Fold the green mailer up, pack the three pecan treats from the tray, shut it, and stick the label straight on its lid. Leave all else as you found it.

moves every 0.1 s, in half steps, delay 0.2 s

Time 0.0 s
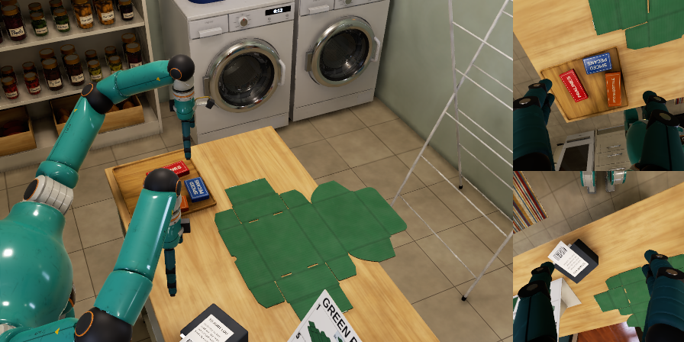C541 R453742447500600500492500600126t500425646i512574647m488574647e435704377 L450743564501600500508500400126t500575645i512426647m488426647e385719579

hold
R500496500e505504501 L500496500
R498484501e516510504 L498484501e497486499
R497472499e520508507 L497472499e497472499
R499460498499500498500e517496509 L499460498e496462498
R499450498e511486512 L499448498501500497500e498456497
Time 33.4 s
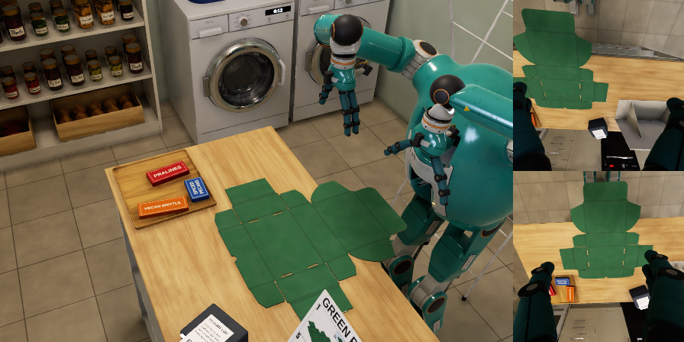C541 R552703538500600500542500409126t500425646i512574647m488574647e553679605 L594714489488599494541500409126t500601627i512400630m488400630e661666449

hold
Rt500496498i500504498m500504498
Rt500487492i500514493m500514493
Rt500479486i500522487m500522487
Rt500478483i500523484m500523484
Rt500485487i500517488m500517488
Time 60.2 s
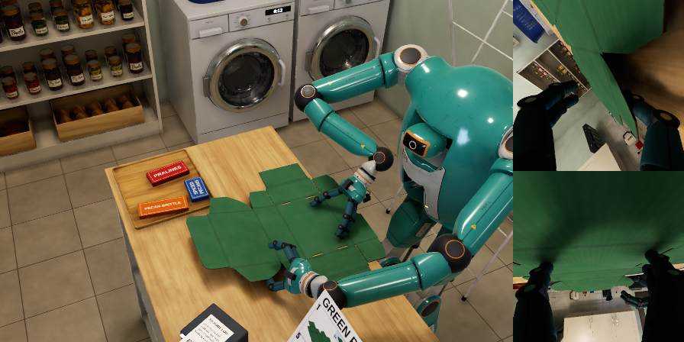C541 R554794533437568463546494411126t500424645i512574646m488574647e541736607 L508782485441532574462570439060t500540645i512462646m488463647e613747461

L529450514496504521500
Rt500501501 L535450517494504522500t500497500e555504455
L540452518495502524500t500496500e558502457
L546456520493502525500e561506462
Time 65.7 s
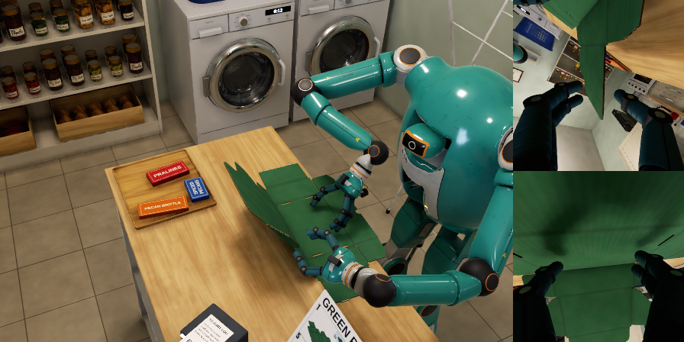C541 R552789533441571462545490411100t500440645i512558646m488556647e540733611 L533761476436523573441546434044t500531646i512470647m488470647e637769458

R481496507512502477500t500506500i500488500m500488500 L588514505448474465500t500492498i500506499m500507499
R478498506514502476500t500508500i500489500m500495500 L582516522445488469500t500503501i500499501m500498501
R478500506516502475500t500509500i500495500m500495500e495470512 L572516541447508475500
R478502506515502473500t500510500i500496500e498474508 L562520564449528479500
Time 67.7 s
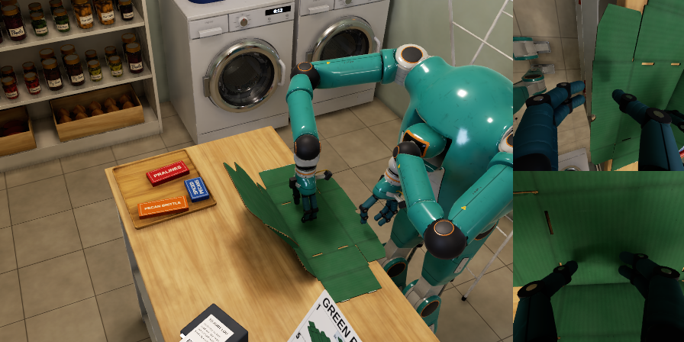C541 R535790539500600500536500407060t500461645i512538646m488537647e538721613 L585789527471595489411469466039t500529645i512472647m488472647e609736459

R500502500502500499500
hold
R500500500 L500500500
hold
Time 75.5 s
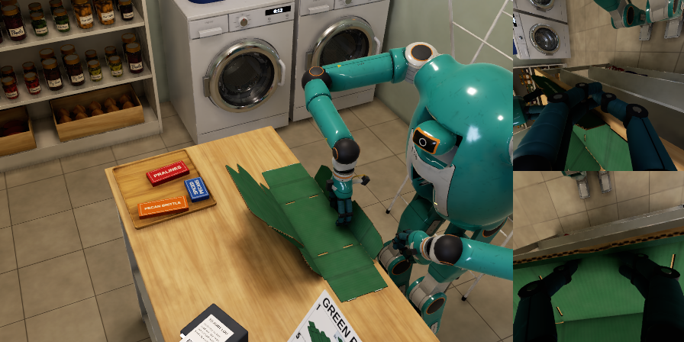C541 R563793539500600500525500403060t500461646i512538646m488538647e547724612 L601789502475570566525571434000t500500643i512497645m488498645e685737437

Lt500502501i500497501m500499501 B491500500
Lt500502500m500499500 B492500500
Lt500501500 B493500500
B494500500
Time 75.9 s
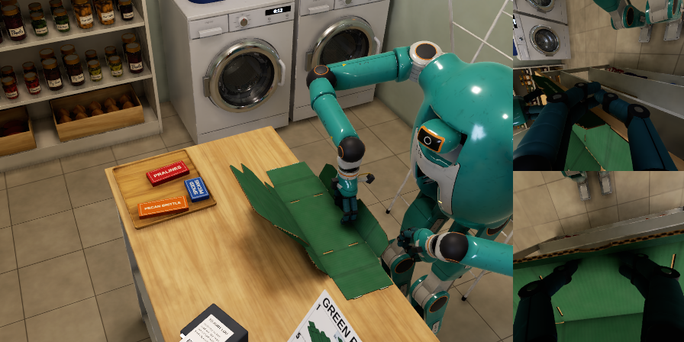C541 R566793540500600500525500403060t500461646i512538646m488538647e551724613 L605789503475571566525571434000t500503644i512495646m488496646e689737439

B495500500
B496500500
B497500500
hold
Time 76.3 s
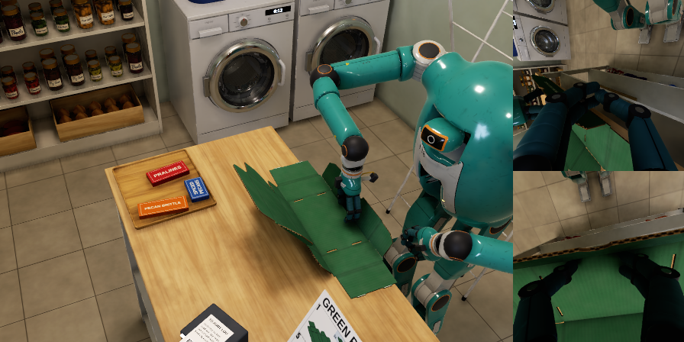C541 R569793542500600500525500403060t500461646i512538646m488538647e554724615 L607789505475571566525571434000t500503644i512494646m488496646e692737440

Li500501500 B498500500
B496500500
B495500500
B496500500
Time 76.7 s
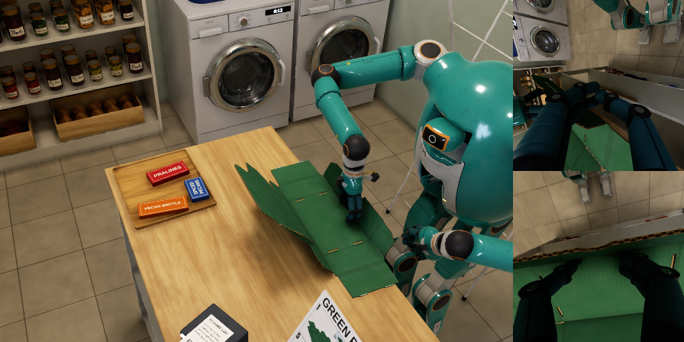C541 R570793542500600500525500403060t500461646i512538646m488538647e554724615 L608789505475571566525571434000t500503644i512494646m488496646e692737440

hold
hold
hold
hold
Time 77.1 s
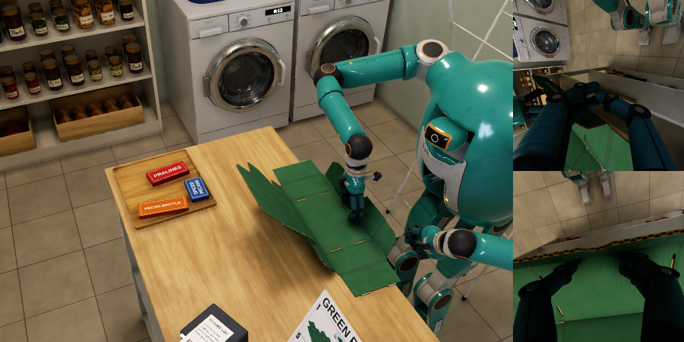C541 R572793543500600500525500403060t500461646i512538646m488538647e556724616 L610789506475571566525571434000t500504644i512494646m488496646e694737441

hold
R489494497t500497500i500504500m500503500 L498500501
R475488493t500488500i500512500m500512500 L496500500
R460488498500496500500t500480500i500520500m500520500 L494502497
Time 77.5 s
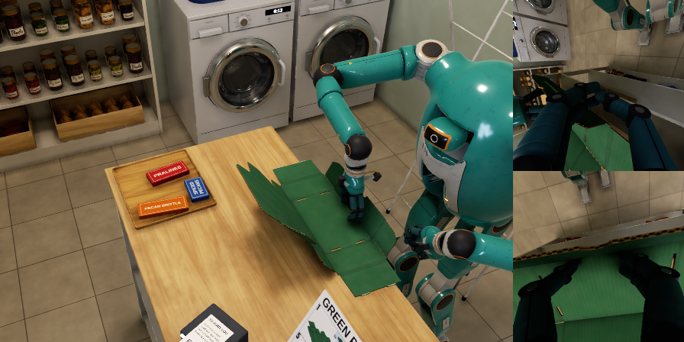C541 R571793543500600500525500403060t500461646i512538646m488538647e556724615 L609789506475571566525571434000t500504644i512494646m488496646e694737441

R445492504500492500500t500480500i500520500m500520500 L492502498
R438496508500490500500m500513499 L493500500500498500500
R437500511500490500500 L492500498
R440502512500490500500 L492500498
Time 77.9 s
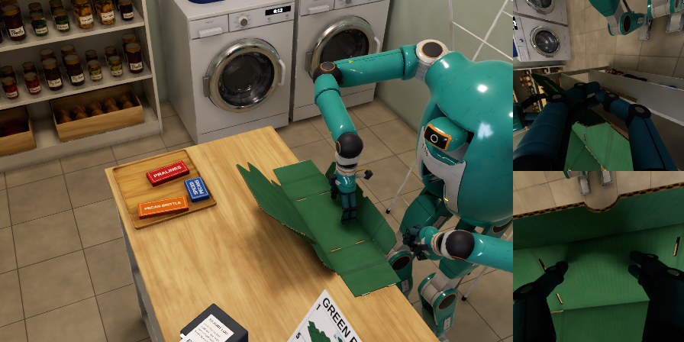C541 R563791542500600500528500404096t500443646i512556647m488556647e555722616 L608789505475570567525571434000t500504644i512494646m488496646e692738441

R443502510500492500500 L490502499
R460508507500494500500 L490502499t500501500
R479516503500496500500 L492500498500498500500
R492520502 L495500499
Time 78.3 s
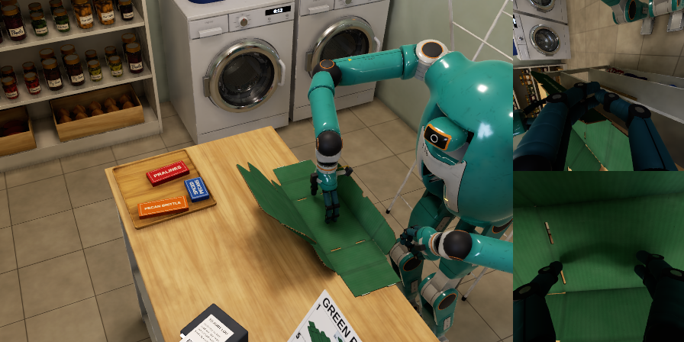C541 R550791544500600500535500406107t500437646i512562647m488562647e555722619 L606789505475570566525571434000t500504644i512494646m488496646e691738441

R498518501 L493502500
R500516500 L480504498
R500516500 L466506497
R500518500m500501500 L462506494
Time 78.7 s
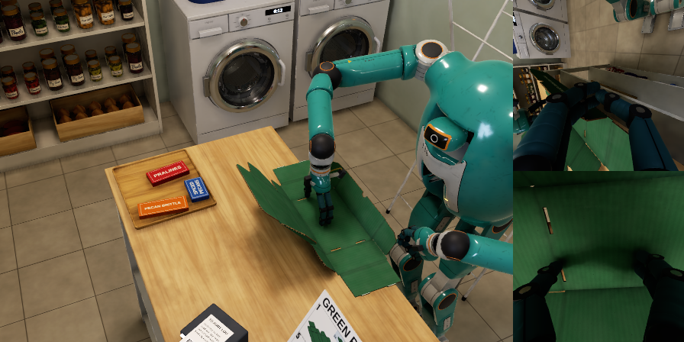C541 R547794545500600500537500407107t500437646i512562647m488561646e555724619 L605789505474570566526571435000t500504643i512494646m488496646e690739441

L464504493
L448498490
Rt500501500 L431496492
Ri500502500m500502500 L424492504
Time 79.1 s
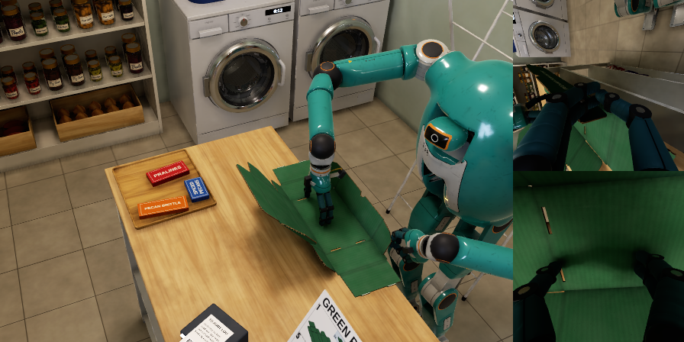C541 R547794545500600499537499407108t500436645i512561646m488561646e555724619 L598790504474570566526571435000t500504643i512494646m488496646e684743442

L429490520
L440490537
L452492549
Rt500502500m500503500 L466494554e455502514
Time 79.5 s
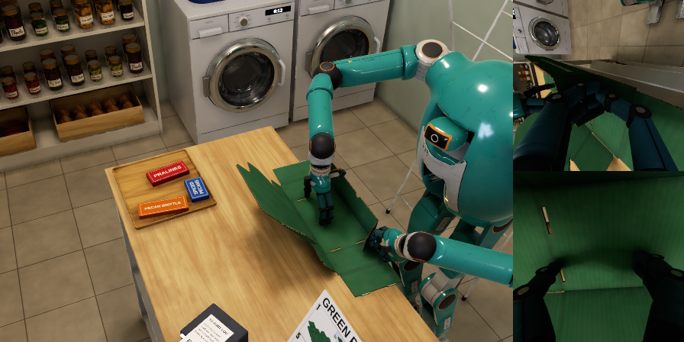C541 R547794545500600499537499407108t500436645i512561646m488561646e555724619 L583789505474570566526571435000t500504643i512494646m488497645e670747446

Ri500503500 L479496551
L489498545
Rt500502501 L496500541
L503500533
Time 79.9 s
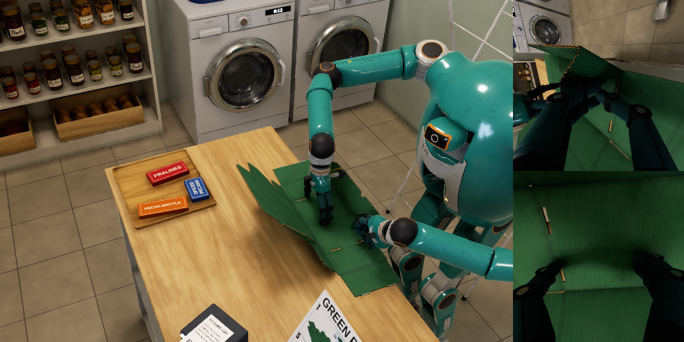C541 R547794545500600499537499407108t500436645i512562646m488562646e555724619 L575788516474571566526571434000t500504644i512496645m488496646e660748449

L507500519
Rt500502501 L498498492
L484498461
Rt500502501 L480496429
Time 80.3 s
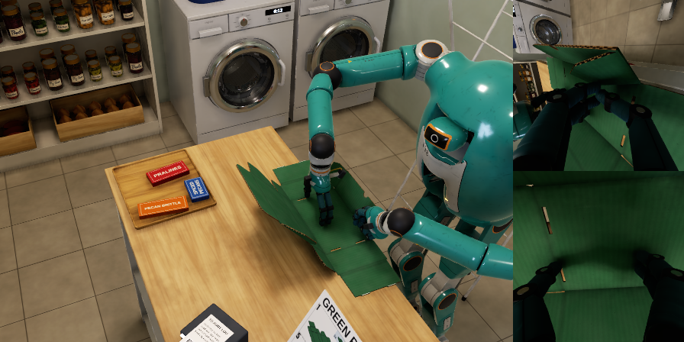C541 R547794545500600499537499407108t500437645i512562646m488562647e555724619 L576788523474571566526571434000t500504644i512495646m488496646e657749450

L481494407
Rt500502501 L489494396
L490492395t500499500
L479496399498500504500
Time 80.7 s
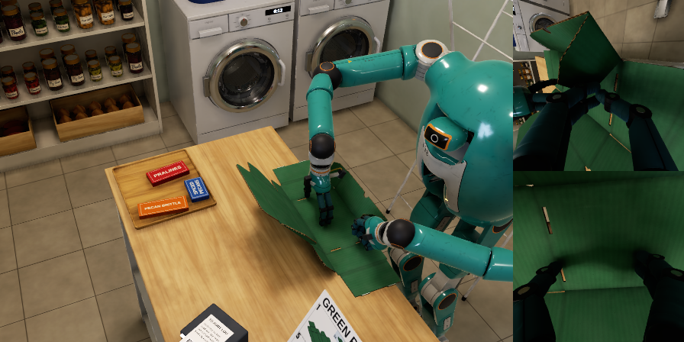C541 R547794545500600499537499407108t500437645i512562646m488562647e555724619 L573787509474571566526571434000t500504644i512495646m488496646e659747449

L463500404497500506500
L448504414496500509500e464488509
L436508424495500512500
L421514439491500517500
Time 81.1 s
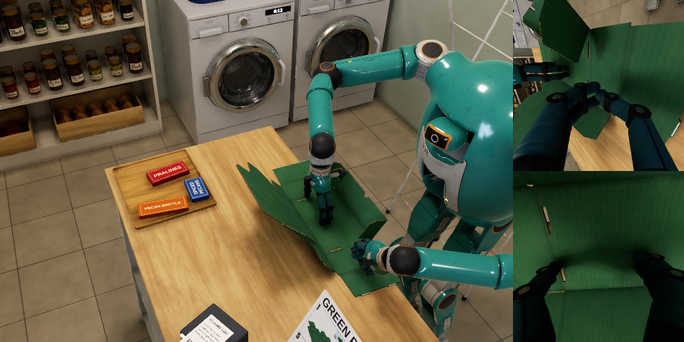C541 R547794545500600499537499407109t500437646i512562646m488563647e555724619 L568786487472570565524571434000t500504644i512494646m488496646e659745448

Rm500501501 L412520459491498521500
L413518481491498521500
L423518503491498517500
Ri500499500m500501500 L445512525494498510500
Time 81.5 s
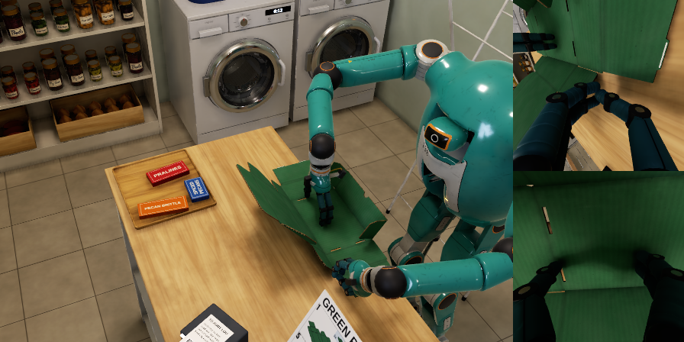C541 R547794545500600499537499407109t500437646i512562647m488563647e555724619 L552788474464569563515571431000t500504644i512494646m488496646e646744454

L469510539
Rt500506501i500496501m500497500 L499506538
Rt500511501i500493501m500493501 L523502535501500497500e534508478
Ri500492502 L538500526502500492500
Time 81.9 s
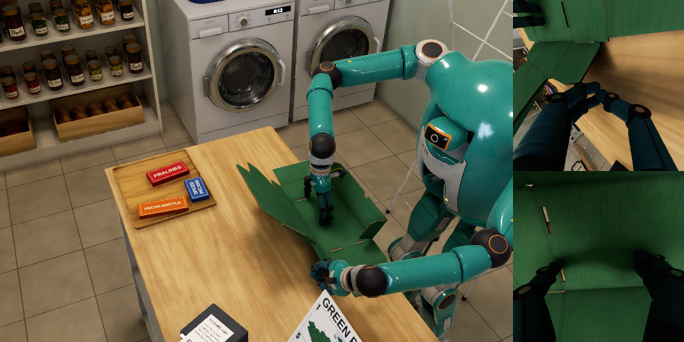C541 R547794545500600499537499407109t500436646i512563647m488563647e555724619 L540790478458568560510569428000t500504644i512494646m488496646e637745461

Rt500510501i500493501 L545498522504500486500
Rt500505501i500495501m500496501 L551496528506500483500
Rt500503501i500496501m500497501 L554496538509500479500
Rt500502501i500497501m500498501 L545494550510502481500
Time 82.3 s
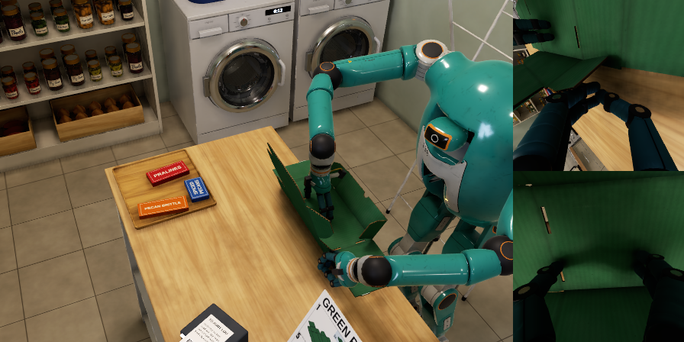C541 R547794544500600499537499407106t500439645i512562647m488562647e555724619 L548790484462570561514569429000t500504644i512494646m488496646e645746456

Rt500501501i500498501 L534492559507502484500
Ri500499500m500499500 L515492565505500488500
L496492569502500492500e482496508
Rt500501500 L483496563e473496513
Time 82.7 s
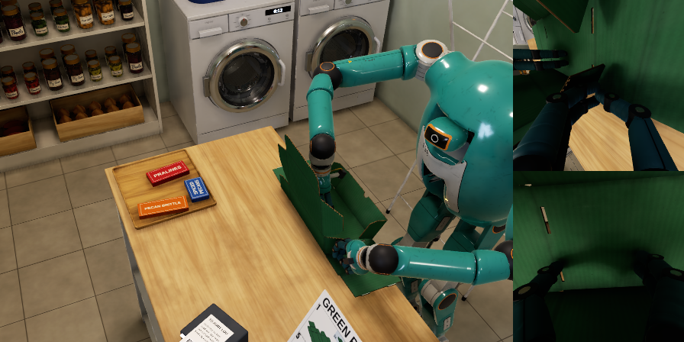C541 R547794544500600499537499407106t500438646i512561647m488561647e555724618 L558789495471571565523571433000t500504644i512495646m488496646e650747453

Rt500500499 L476498551
Rt500499500 L473500541501500502500
Rm500500501 L471500533500500504500
Ri500500501 L473504520499500505500
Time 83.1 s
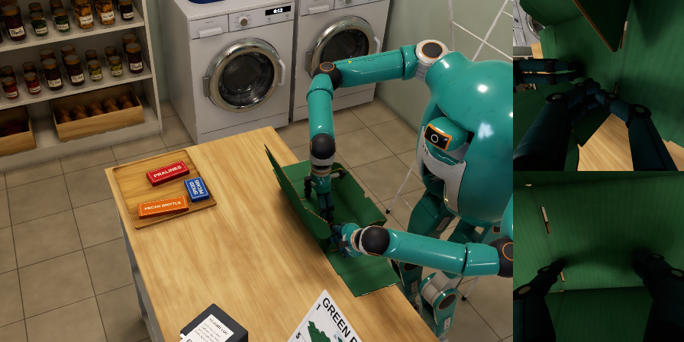C541 R547794544500600499537500407106t500438645i512562646m488561646e555724618 L556788508474571565526570434000t500504644i512494646m488496645e645747456

L478502510499500505500
L501500497498500501500
L528498484500500496500
L549498465501500495500
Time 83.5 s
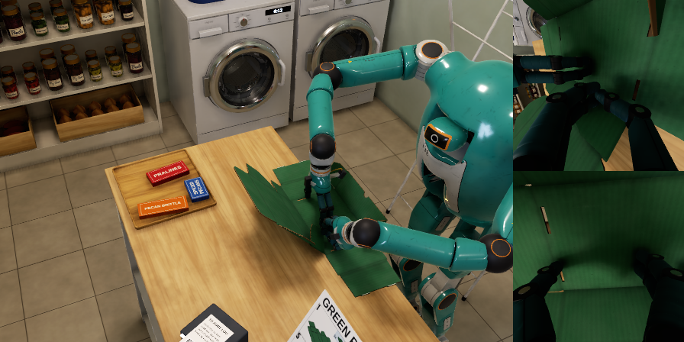C541 R547794544500600499537499407106t500438646i512562647m488561647e555724618 L551788513471570565523571433000t500504644i512494646m488496646e641747459

L562496451504500495500
L563494441
L555492436e560482463
L541492447
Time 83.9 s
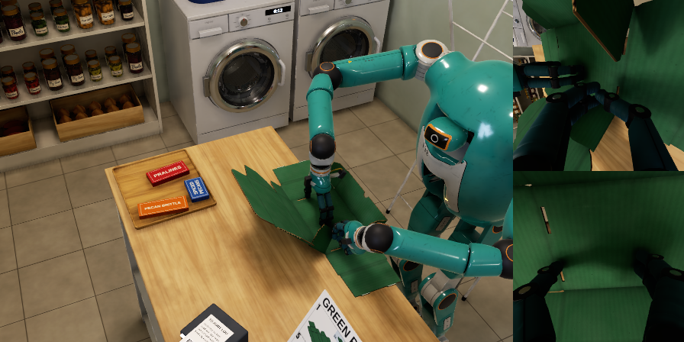C541 R547794544500600499537499407106t500439646i512562647m488561647e555724618 L560787507473571566526571434000t500504644i512494646m488496646e649747453

L532494459t500501500
L537498465496500505500t500504501i500498500m500497501
L551504464492500509500t500509501i500495500m500492501
L576508452488500516500t500512501i500492501m500489501
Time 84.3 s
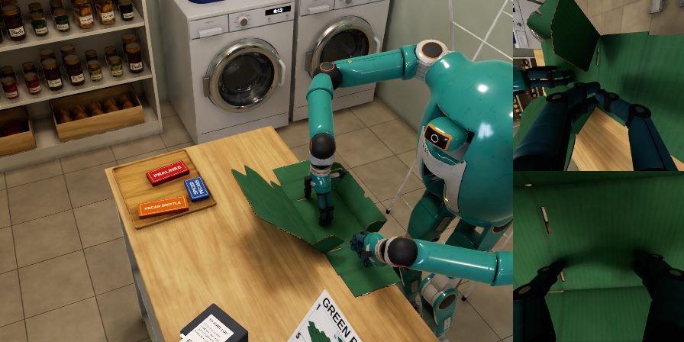C541 R547794544500600499537499407106t500438646i512562647m488561647e555724618 L571785495473570566526571435000t500504644i512494646m488496646e661744447

L594510443483500523500
L592518459475496533500
L575528482467492540500
L549528504468492537500t500500501e587456499
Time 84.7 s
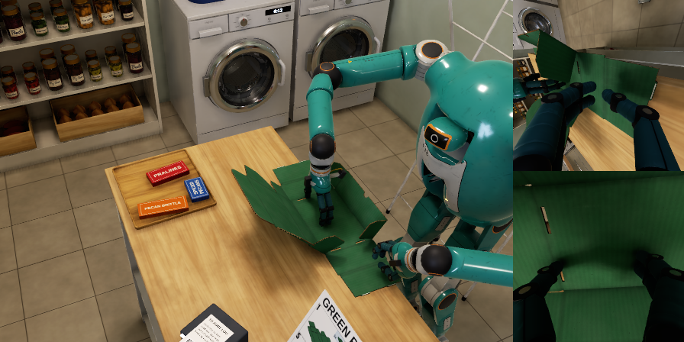C541 R547794544500600499537499407106t500438646i512561647m488561647e555724618 L587786485464572559517567428010t500515645i512488647m488487647e682740442

L527524515474494531500m500501500e553464500
L520524519478494529500m500501500e541494507
L519524521478494529500t500499500e552540518
L517526525477492532500e565592541
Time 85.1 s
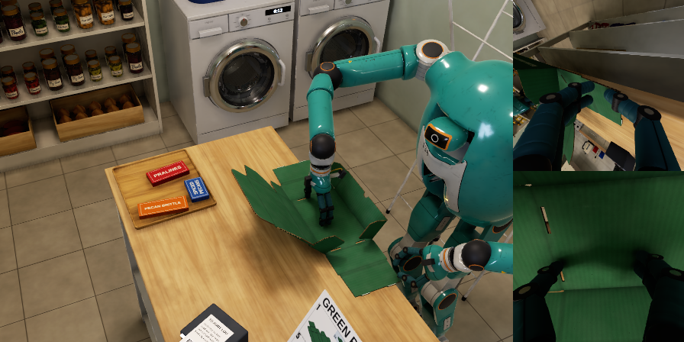C541 R547794544500600499537499407106t500438646i512561647m488561647e555724618 L599792484439570537504550413013t500516646i512486647m488485647e704732441

L513526523475490533500e577630569
L511526519472486532500e578634591
L507528519472484532500e571628611
L497528527471480533500e559634643
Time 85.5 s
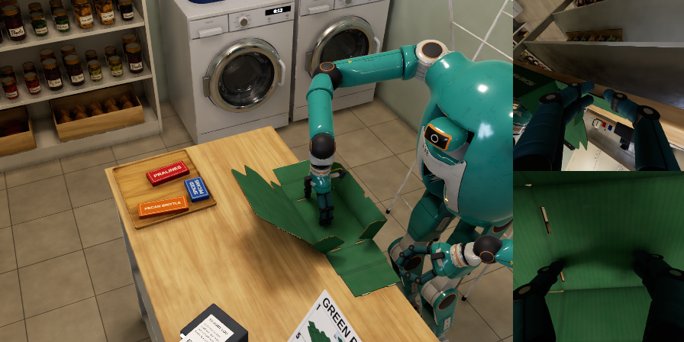C541 R547794544500600499537499407106t500438646i512561647m488561647e555724618 L602797489424561524500537407012t500516646i512486647m488486647e716748450

L490532531471474533500e547630674
L488530532474474531500e532606684
L491518521483484519500e517556622
L495508507
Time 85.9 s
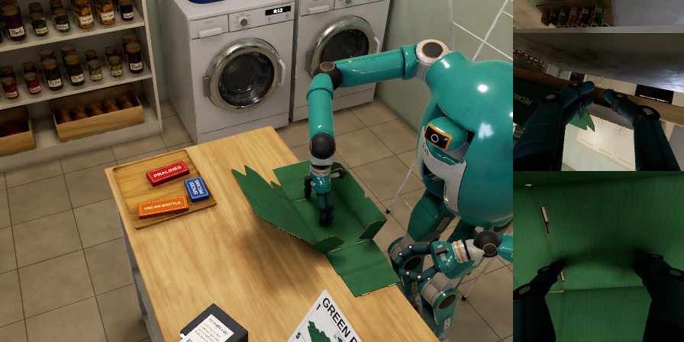C541 R547794544500600499537499407106t500438646i512561647m488561647e555724618 L602802494410543500508517402012t500516646i512486647m488486647e728776479

L497502502498500501500
L498504501
L497504502498498501500
L493512511491492512500
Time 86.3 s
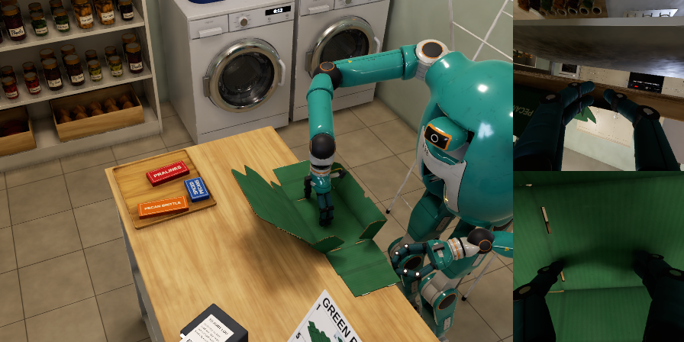C541 R547794544500600499537499407106t500438646i512562647m488561647e555724618 L601804496407534491514511402012t500516646i512486647m488486647e730783495

L491520521484486521500
L494514517487488514500
L497504506
L497502499
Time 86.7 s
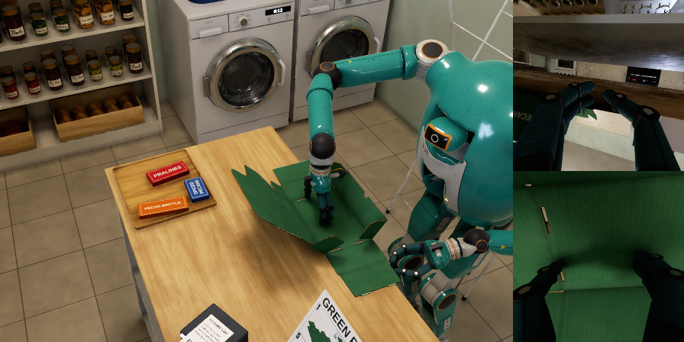C541 R547794544500600499537499407106t500438646i512561647m488561647e555724619 L600806499405526484518506402012t500516646i512486647m488486647e730787510

hold
hold
hold
hold
L497500499
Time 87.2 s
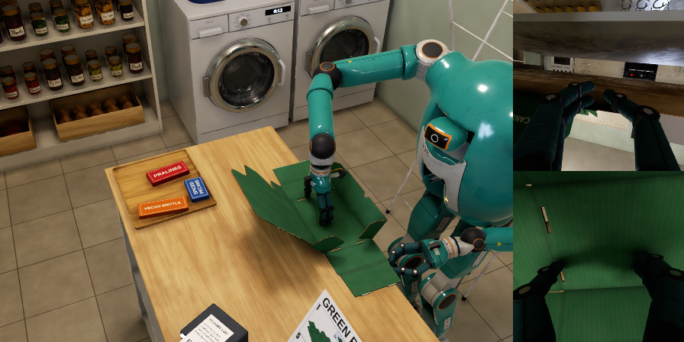C541 R547794544500600499537499407106t500438646i512562647m488561647e555724618 L599807500405524481521504402012t500516646i512486647m488486647e730788515

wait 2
L497502499
hold
L485502495
L464500486
L455498482
L463494484
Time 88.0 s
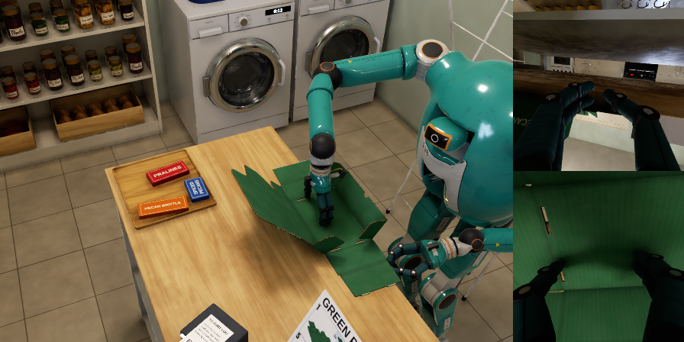C541 R547794544500600499537499407106t500438646i512562647m488561647e555724618 L597807499405524481520504402012t500516646i512486647m488486647e729789515

L478486490502500499500
L491476492502502496500
L496468493504508495500
L497466495506514494500
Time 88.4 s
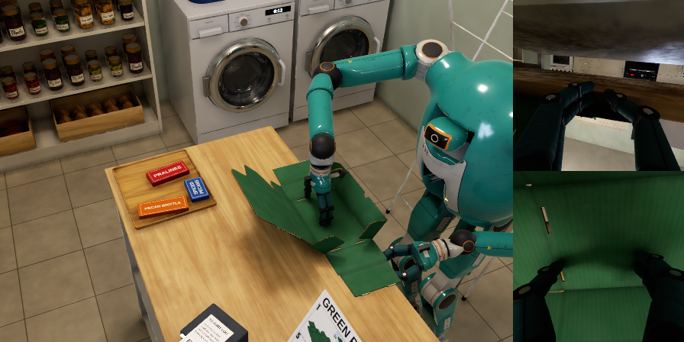C541 R547794544500600499537499407106t500438646i512562647m488561647e555724618 L591804496405524481520505402012t500516646i512486647m488486647e722791509

L492468493514520488500
L484468493523530475500
L481468495528532468500m500501499
L479472496529530470500t500504502m500502499
